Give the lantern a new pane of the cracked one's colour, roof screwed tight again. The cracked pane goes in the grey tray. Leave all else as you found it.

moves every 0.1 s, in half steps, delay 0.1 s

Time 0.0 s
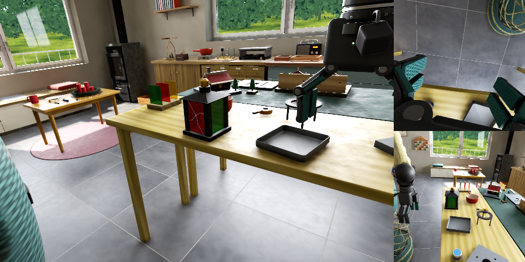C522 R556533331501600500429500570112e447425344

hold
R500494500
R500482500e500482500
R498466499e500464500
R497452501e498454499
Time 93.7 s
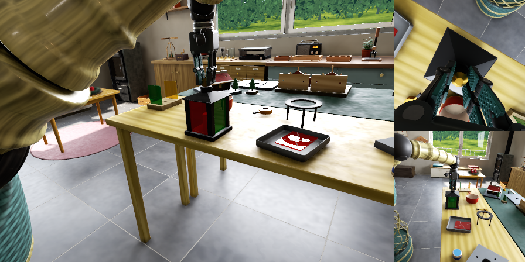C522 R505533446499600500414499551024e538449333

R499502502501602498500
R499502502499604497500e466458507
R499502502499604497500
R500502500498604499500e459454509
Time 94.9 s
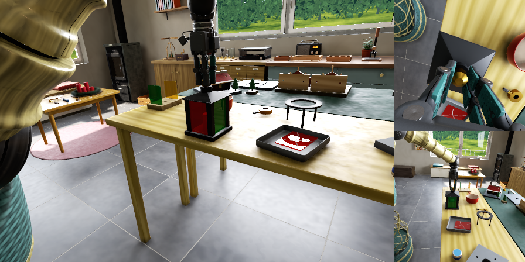C522 R505533447500600501558500581024e520428336

hold
hold
R497498501500494500500
R497498501500472500500e518516496
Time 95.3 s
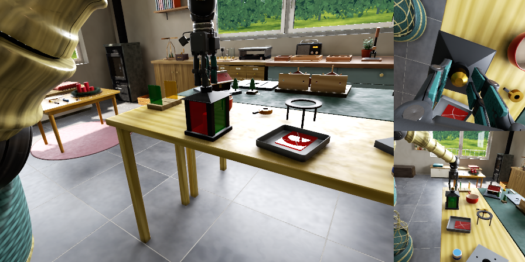C522 R505533447500600500559500581040e520428337

R498500499500444500500
R501500498500418500500e541542491
R500500500500400500500
R499500502500392500500e545552492
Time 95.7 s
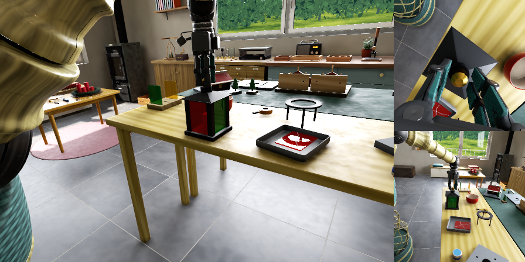C522 R505533446500600500524500597040e526434335

R499500502500390500500
R500500500500390500500e538548494
R498500499500390500500
R498500499500390500500e530544498
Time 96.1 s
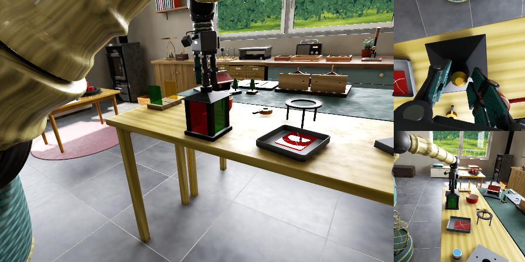C522 R505533447500600500446500584040e534444334

R498500499498390499500
R500500500500390500500e525540500
R499498502500390500500
R498500499500394500500e521536501
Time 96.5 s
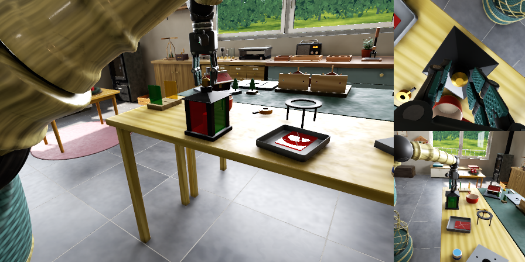C522 R505533447500600500400500508040e541454333

R498500499500394500500
R498500499498394499500e518534502
R500498500500396500500
R499500502500396500500
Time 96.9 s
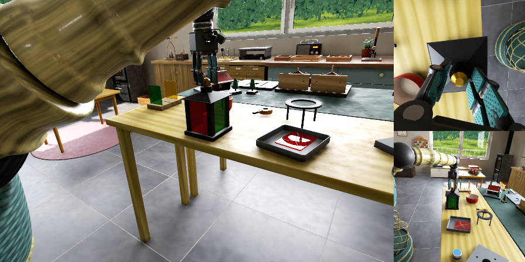C522 R505533446500600500418500443040e544460333

R498500499500394500500e512526502
R498500499498394499500
R500500500500396500500e512528502
R497498501500406500500
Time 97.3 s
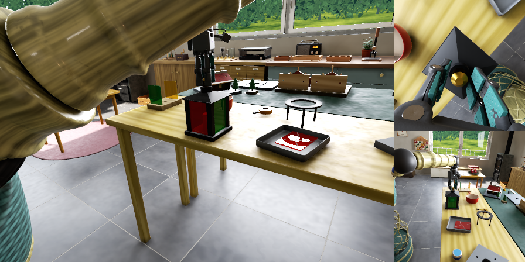C522 R505533446500600500482500402040e547465334

R498500499500422500500
R500498500500448500500
R500500500500478500500e504510501
hold
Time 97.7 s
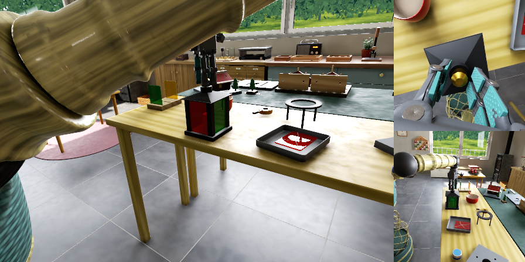C522 R505533447500600500539500408040e548468334

hold
R498498499500500500460
hold
hold
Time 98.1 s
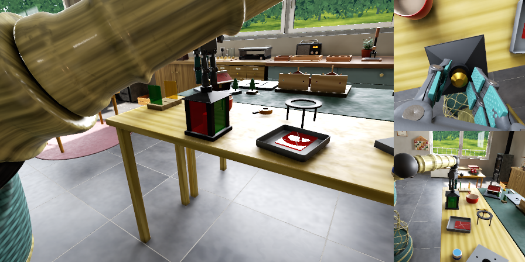C522 R505533447500600500541500409036e548469334

hold
hold
R497500501500518500500
R497500501500544500500
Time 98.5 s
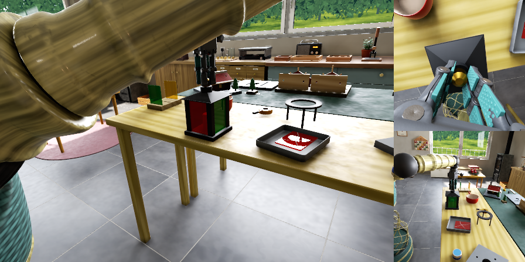C522 R505533446500600500541500409025e548469334

R497500501500570500500e494486500
R497500501500590500500
R497500501500602500500e490478499
R497502501500606500500
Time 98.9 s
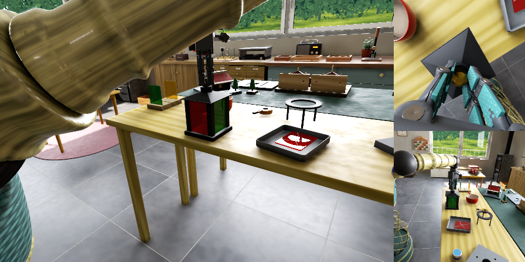C522 R505533446500600500494500400024e547466334

R497502501500606500500e490476499
R497502501500606500500
R497502501500604500500e488474498
R497502501500604500500
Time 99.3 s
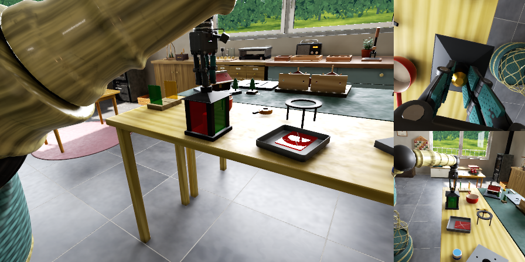C522 R505533446500600500425500434024e544460334

R497502501500606500500e484472499
R497502501500608500500
R497502501500610500500e481468500
R497502501501610498500
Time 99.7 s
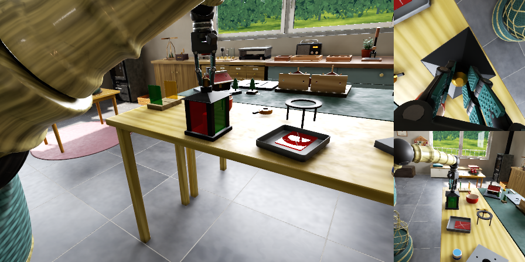C522 R505533446500600500400500506024e541454333

R497502501501610498500e476464502
R497502501501610498500
R497502501500610500500e471458505
R497502501500610500500e466456506
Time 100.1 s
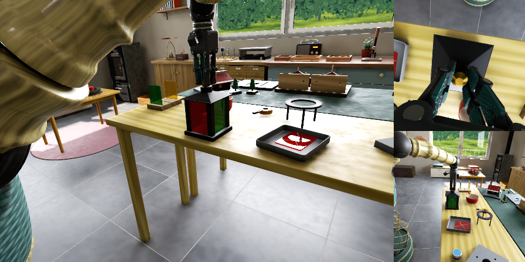C522 R505533446500600500436500577024e536446334

R497502501501610498500e464456507
R497502501500610500500
R498502499500604500500e456452511
R498502499498588499500
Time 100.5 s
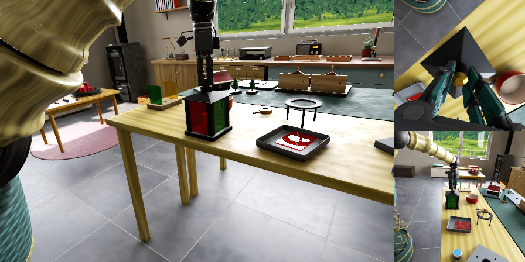C522 R505533447500600500513500599024e528436335

R498502499498566499500e469470511
R498502499498536499500
hold
hold
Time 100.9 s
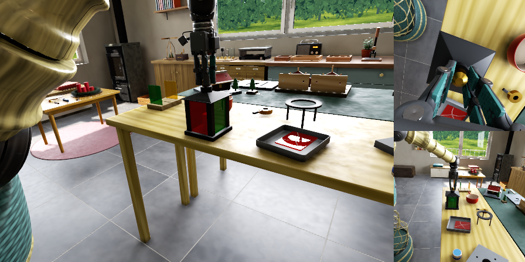C522 R505533447500600500559500581024e521430336

R498502499498498499516
hold
hold
hold
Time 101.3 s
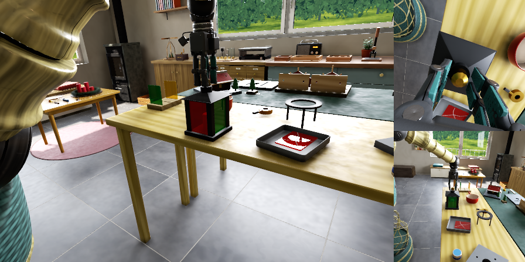C522 R505533447500600500559500581041e521429336

hold
R499500502500482500500
R499500502500456500500e523522493
R500500500500430500500
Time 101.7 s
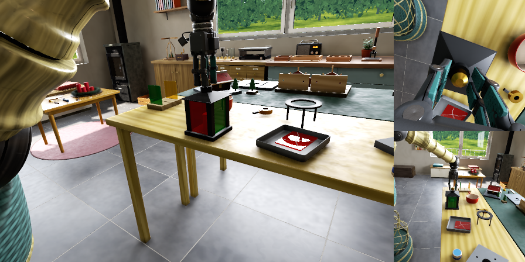C522 R505533447500600500555500584041e522430336

R500500500500410500500e542544489
R497500501500398500500
R500500500500396500500e541548491
R500498500500396500500
